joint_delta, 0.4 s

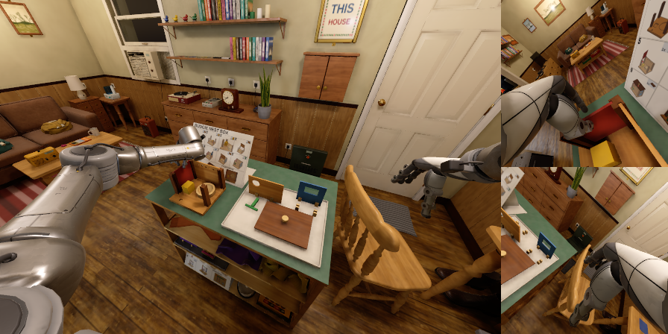R joints 39 83 -16 118 -106 82 -139, 535 -344 345, 0 0 -100, 100 0 0, 104, tips 9 -10 133, 25 112 135, 7 113 135, -11 113 131. L joints 67 56 -80 72 50 -87 114, 756 512 158, 1 9 -100, -21 -97 -9, 9, tips 15 -32 134, 17 -68 135, 7 -47 72, -11 -45 64. Torso joints 787. Base. Head 11 37. Camera 141 17 680, 78 16 -61, 20 -98 0

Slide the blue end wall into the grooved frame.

R500500500500500500500500 L507505506505504489492501t500501500i500498500m500500505r500501507 B500500500 E499500
